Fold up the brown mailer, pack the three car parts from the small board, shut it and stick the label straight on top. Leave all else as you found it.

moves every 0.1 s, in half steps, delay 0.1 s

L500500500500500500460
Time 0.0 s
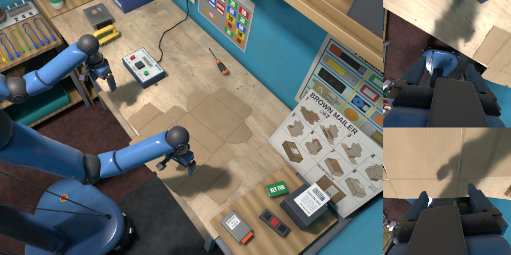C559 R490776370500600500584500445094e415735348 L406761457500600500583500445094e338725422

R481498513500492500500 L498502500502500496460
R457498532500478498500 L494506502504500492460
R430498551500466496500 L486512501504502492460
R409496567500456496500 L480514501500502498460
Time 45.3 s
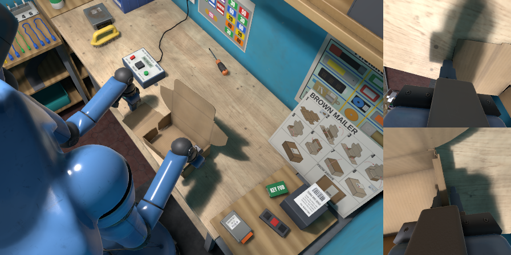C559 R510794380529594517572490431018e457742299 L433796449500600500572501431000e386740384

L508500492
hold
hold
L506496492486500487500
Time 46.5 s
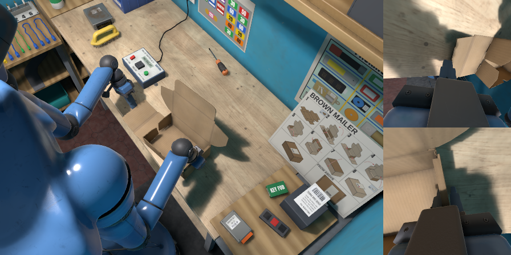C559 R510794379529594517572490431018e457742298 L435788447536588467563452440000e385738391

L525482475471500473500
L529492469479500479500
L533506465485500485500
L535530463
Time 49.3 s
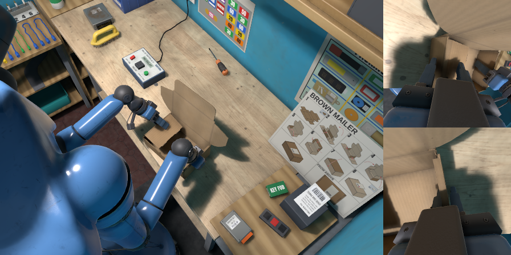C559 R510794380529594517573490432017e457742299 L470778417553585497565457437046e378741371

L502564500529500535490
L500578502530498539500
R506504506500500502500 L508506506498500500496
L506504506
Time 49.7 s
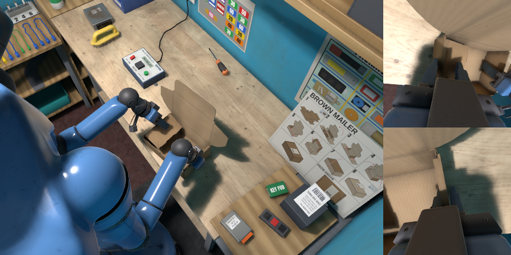C559 R510794380527595518572492431017e457742298 L471778417547588502567466434041e379742371

L508506504502500502500
R500504500496498496500 L502508500
hold
hold
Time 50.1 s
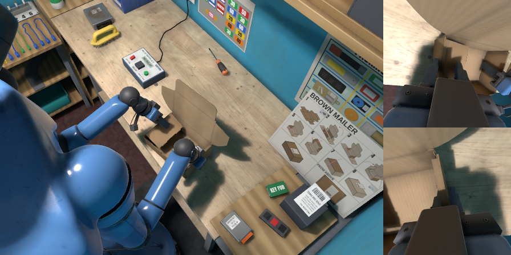C559 R510794380527595518572493431016e458742299 L471777418547588503567467434040e380742372

hold
L500504496488498492514
L498502494477496483524
L496498498473498479500
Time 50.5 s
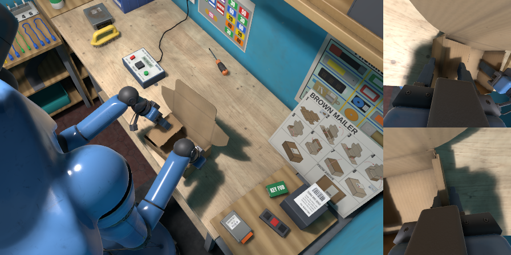C559 R510794380527595518573493432016e458742299 L471777417552585496566457438064e378742371

L496494502475500475500
L494494506479500475500
L496498506483500479500
L498500504490500490500
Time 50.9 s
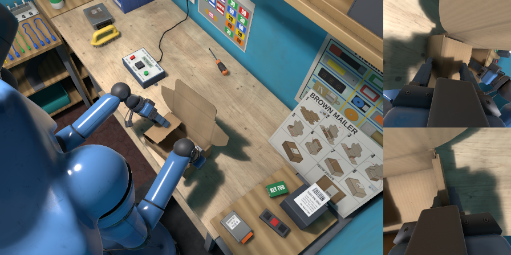C559 R510794380526595518573493432016e458742299 L470776418565574484557438446064e377742370

L500500502496500498503
hold
hold
L500502500
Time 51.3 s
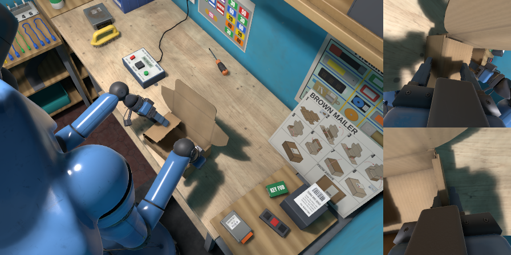C559 R510794380526595518573493432016e458742299 L470776418567572482556435448067e377742370

hold
hold
hold
hold
L500504500
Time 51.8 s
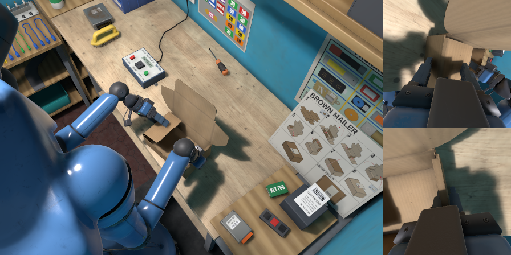C559 R510794380526595518573493432016e458742299 L470776418567572482556435448067e377742370

hold
hold
hold
L500502502502500502493
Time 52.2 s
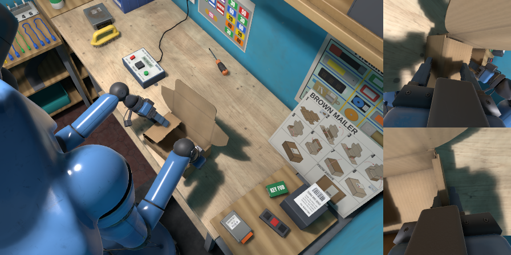C559 R510794380526595518573493432016e458742299 L470777418567572482556435448067e377742370

L498506502508500508500
L498508502512500512487
L498512502513500515500
L500512502512500512486
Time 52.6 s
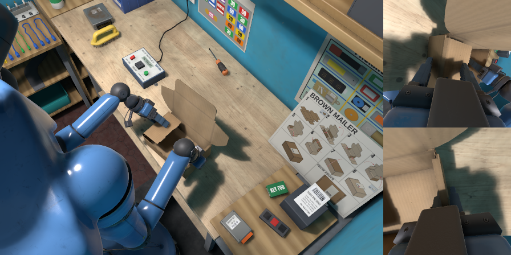C559 R510794380526595518573493432016e458742299 L470778418562577486560442445055e377742370

L500514502512500512500
L500514502512500512500
L500514502512500512500
L498514502510500512493
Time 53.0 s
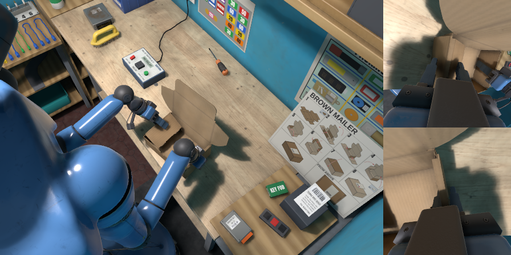C559 R510794380526595518573493432016e458742299 L470780418556583493564452440046e377742370

L498516502510500510500
L498516502512500510500
L498514502512500512500
L500512502508500510500
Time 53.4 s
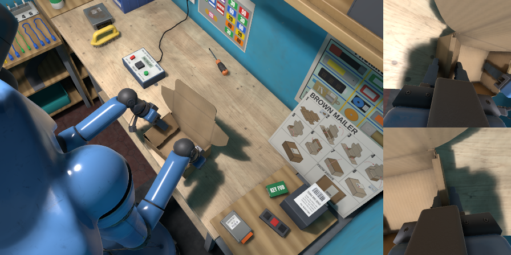C559 R510794380526595518573493432016e458742299 L469784418548588501568464436039e378742371

L500508502
L500504502502500502500
hold
hold
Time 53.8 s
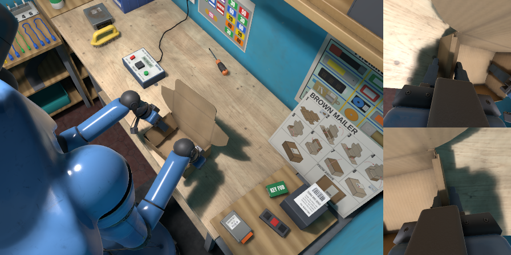C559 R510794380526595518573493432016e458742299 L469785419544590503569468436039e379742371

L500514500512500512500
L502528500523500525500
L502530500527500529500
L502526500525500527500
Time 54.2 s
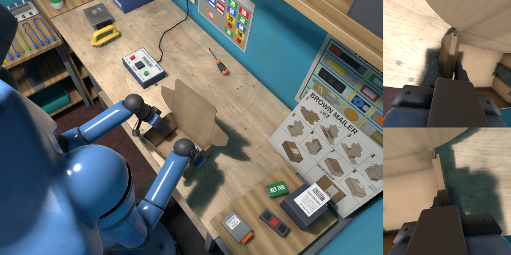C559 R510794380526595518573493432016e458742299 L470788418536593511572480433039e380742372

L498522500523500525500
L494516502521500523493
L488506510517500519500
L481502515512500512490
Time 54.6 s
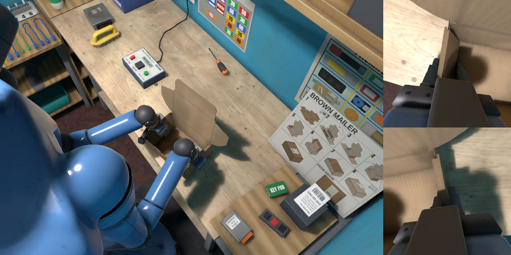C559 R510794380526595518573493432016e458742299 L469792419516594529573509432039e385741373

L486500511506500506500
L492500506502500502490
L496500504502500500490
L500502502502502500490
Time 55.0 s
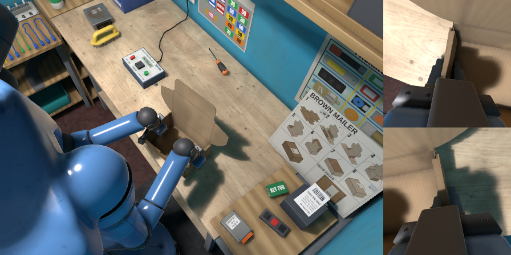C559 R510794380526595518573493432016e458742299 L467792421512594532573513433023e385741373

L500502500502500502490
L500502500504500502500
hold
L500502500506500504494
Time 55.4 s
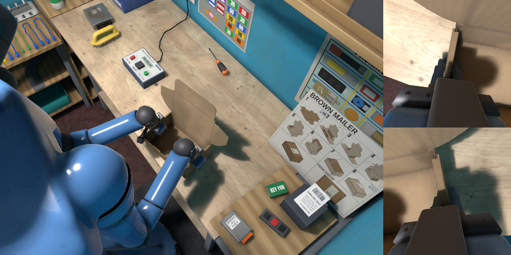C559 R510794380526595518573493432016e458742299 L466792421514594531573511432018e384741372

hold
hold
hold
hold
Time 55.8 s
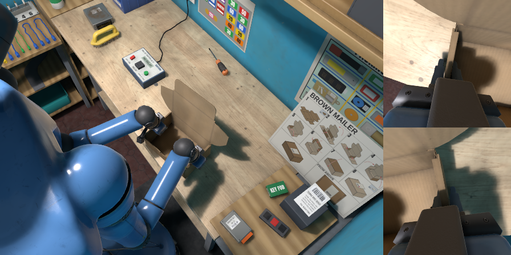C559 R510794380526595518573493432016e458742299 L467792421515594531573511432017e384741372

R502500500500500500500
hold
hold
L500502502506500506500
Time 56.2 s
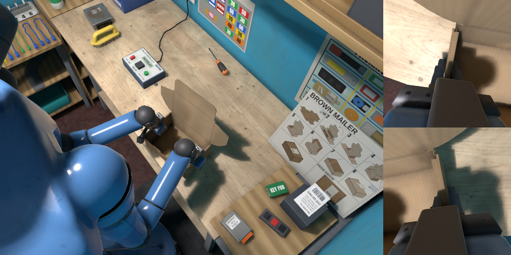C559 R510794380525595519573495432016e458742299 L467792420515594531573511432017e384741372

R500500500500500500500
hold
hold
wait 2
R500500500498500498510 L496504502
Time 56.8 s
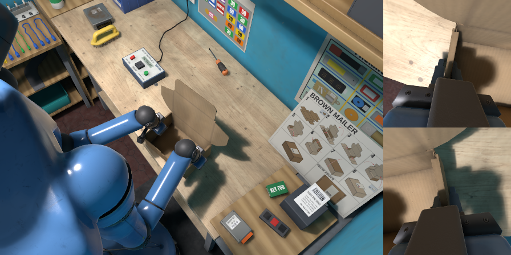C559 R510793380524595520573496432015e458742299 L467792421515594531573511432017e384741372

R502500500498500498506 L496508502
R504506498496498494500 L496516502
R506512498492498490500 L496524502
R504518500 L496530502
R502522500 L496534502506500506510
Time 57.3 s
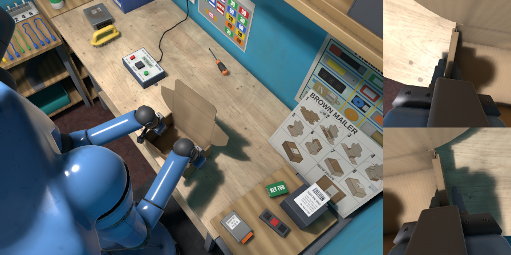C559 R510794380527595518574491433025e458741300 L467792421516594531573510432018e385741373

L496534502506500508500
hold
hold
hold
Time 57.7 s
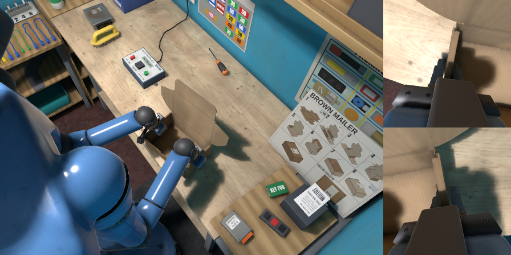C559 R510794380526595517574491433021e458741300 L467793420515594531573511432026e385741373

R504518502 L498526502506500504493
hold
hold
hold
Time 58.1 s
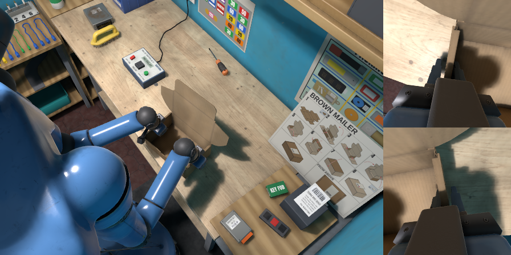C559 R510794380526595517574491433021e458742300 L466794420512594531572513432027e386741373

hold
L498524506
R504510502502502498505 L498516504506498498504
R502494504506502502500 L500500502502498494500
R500478506512500506513 L502482500498498490512
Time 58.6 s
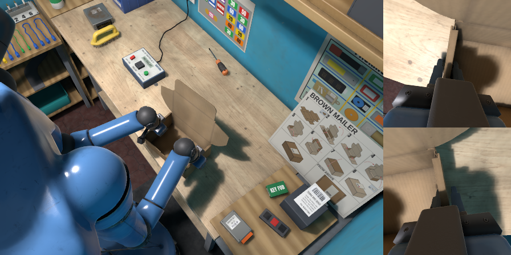C559 R510794380526595517574492433021e458742299 L467794420513595529572511432022e385741373

R500464504514500509500 L504468500495500486500
R498466500510500508500 L502468498494500488500
R498482500506500504500 L500482498
hold
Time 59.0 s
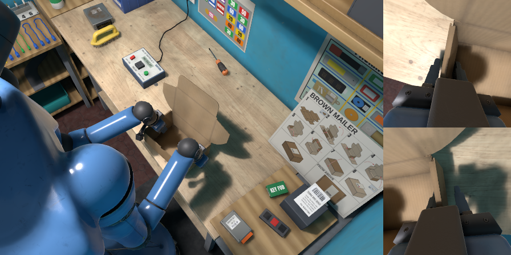C559 R510788381520595524574502433034e457742299 L467788420520595525573502432034e383741372

hold
hold
hold
hold
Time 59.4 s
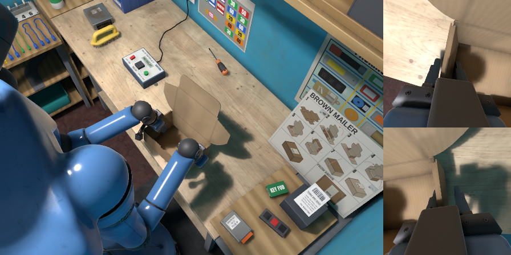C559 R510788381520595525574503432034e457742298 L467788420520595525573502432034e383741372

hold
hold
hold
L500500500
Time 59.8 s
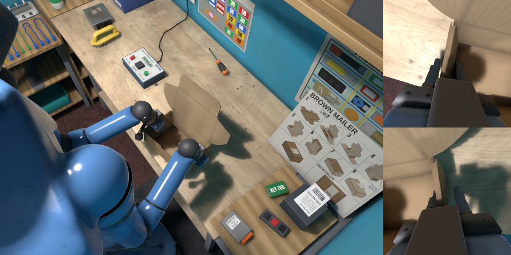C559 R510788381520595525574502432034e457742298 L467788420520595525573502432034e383741372

R500502498 L500498500
hold
hold
hold
R500512498494502492500 L498512502506500504500
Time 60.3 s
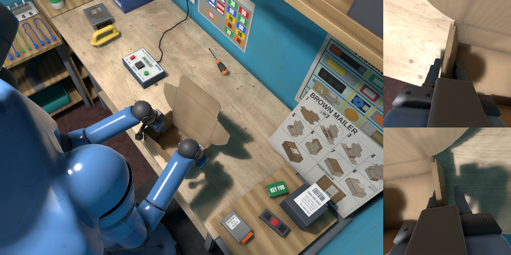C559 R510788381520595525574502432034e457742298 L467788420520595525573503432034e383741372

R498522496489502484496 L498522502510500510500
R500522494487502483500 L496522504512500512497
R504514494486500487500 L496516504510500510500
R504508496492500492500 L496510502506500506500
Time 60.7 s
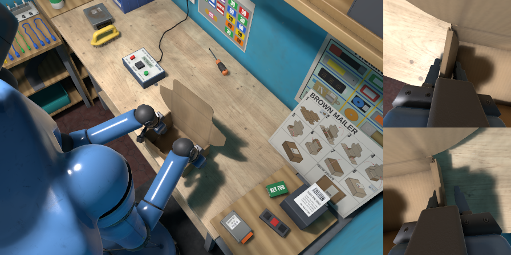C559 R510792380530594517572489432030e458742299 L467792421514594532573512432034e385741372

hold
hold
R500500500500500500491 L500500500500500500482
hold
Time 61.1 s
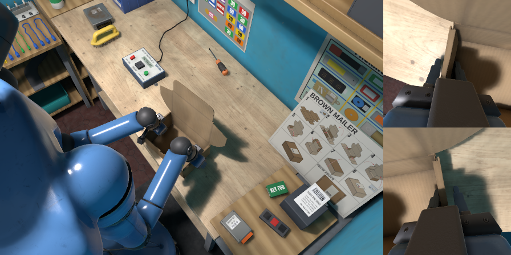C559 R510792380532594515572486432024e457742299 L466792421512594533572514432024e385741372

R500500500
R500500500500500500497
hold
L498502502506498504494
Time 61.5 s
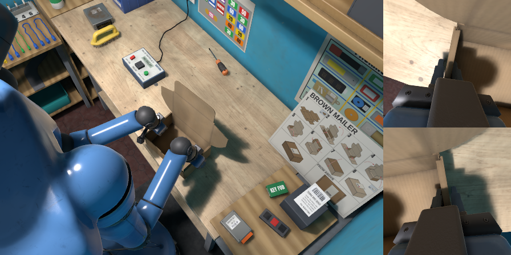C559 R510792380532594515572487432020e457742299 L467792420514594531572511432018e384741372

L498504502
R500506498 L498508504
R500512498 L498512504506500506510
R500514498 L498514504506500506504
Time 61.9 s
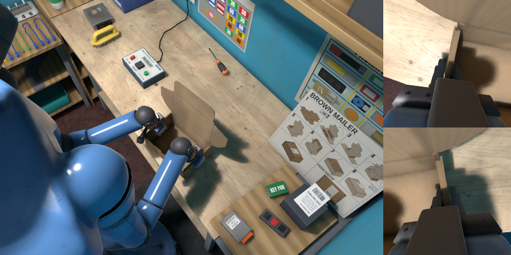C559 R510792380531594516572487432020e457742298 L467792420515594530572510432017e384741372

hold
hold
L498510502506498504500
R502514500 L500512502
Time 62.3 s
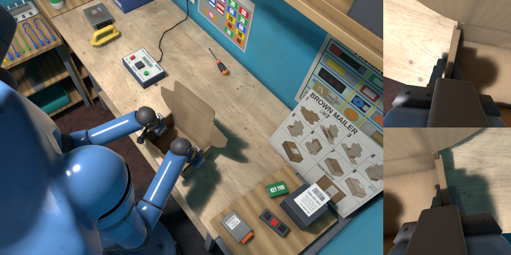C559 R510793380531594516572488432020e457742298 L466793420513594531572513432022e385741373

R502518500 L500518502
R502520500496500498500 L500522502
R502522500 L500524502
hold
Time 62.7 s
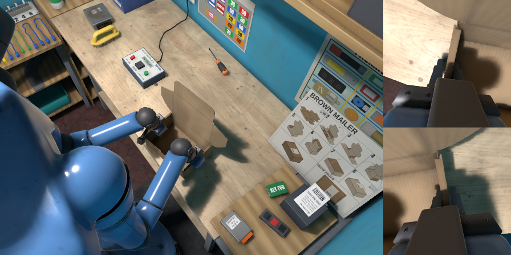C559 R510793380531594516572488432020e458741299 L466794420513594532572513432022e385741373

hold
R500506502502500502506 L502504500500500496505
R498490504506500506514 L504488498496500492513
R498472506510500506500 L506472500494498488500
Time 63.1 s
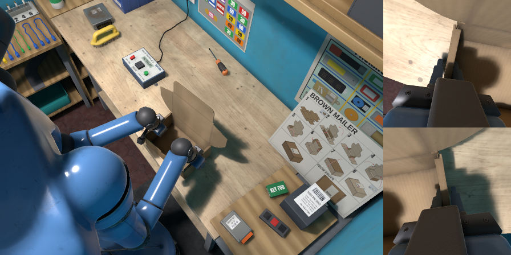C559 R510793380528595517573490432019e457742298 L466793420514595529572511432021e384741372

R498464504512500508500 L504462498492498488500
R496474500 L500474496494500492500
hold
hold
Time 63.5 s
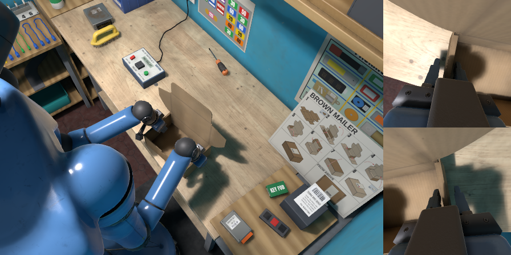C559 R509788380524595522573498431034e457742298 L467788420520595525573502432034e383741372

hold
hold
L500500500
R500500498
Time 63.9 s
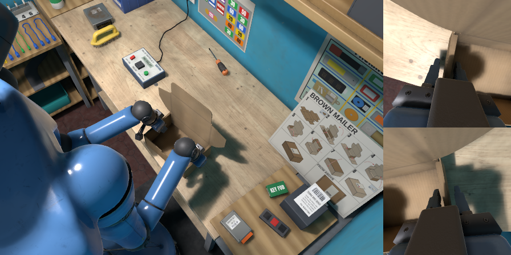C559 R510788381524595522573498431034e457742298 L467788420520595525573502432034e383741372

hold
hold
R490462490504500504500 L490462490496500496500
R483426475508500508540 L481424481492502492500
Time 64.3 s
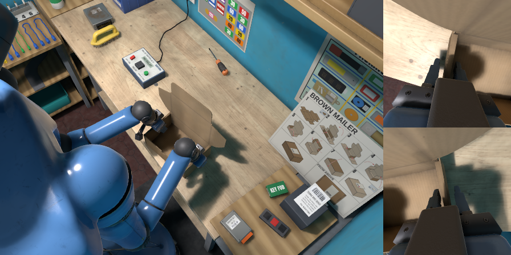C559 R509787380523595522573498431034e457742297 L467787419521595525573502432034e382741372

R490420456508500508540 L473406483493510486500
R506432436508500508540 L472400493495520480500
R533460417504506506540 L475406513499534476500
R556490406500516504540 L481418529501546472500
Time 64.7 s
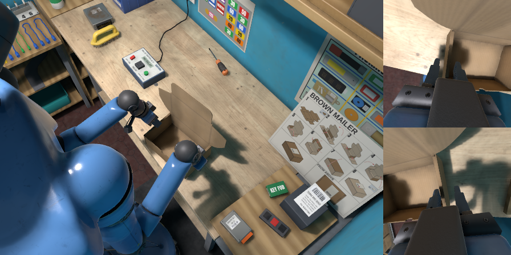C559 R509771369518594528572507431047e452741292 L462766417535592517564489424034e377742370

R562508408498532508538 L485428537503552470500
R557512414496548512500 L491432538503552470516
R549514426495558514500 L501438534503550470500
R541512436495560514500 L509444528503550468500
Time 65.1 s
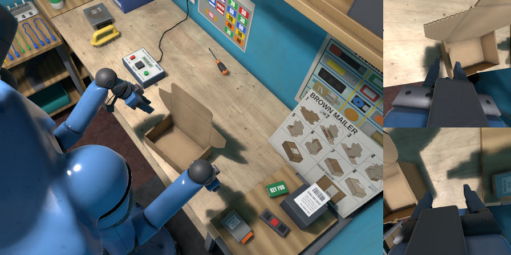C559 R521772352518595524555510417074e449741292 L459752424556583503532481407034e378742371

R536512441496560512500 L515452525503550468500
R534512443496560512500 L521456523505550470500
R532512445495558514500 L527462521505550470500
R530512447495558514500 L531466519503550470500
